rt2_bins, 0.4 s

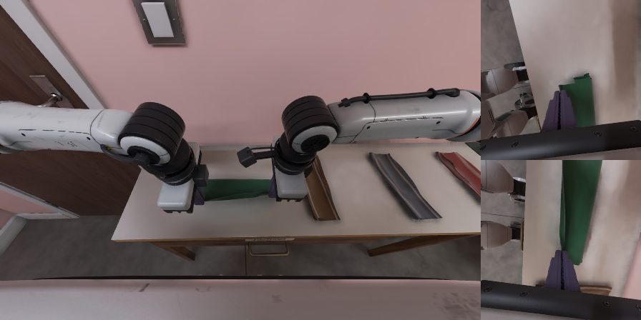R 347 -91 875, 10 1 -99, 99 -1 10, 2. L 323 109 881, 10 0 -99, 99 -1 10, 2. Base. Head 0 52. Camera 145 0 1278, 61 0 -79, 0 -100 0

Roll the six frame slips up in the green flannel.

0 126 128 115 128 128 128 248 126 128 110 128 128 128 248 128 128 128 128 128
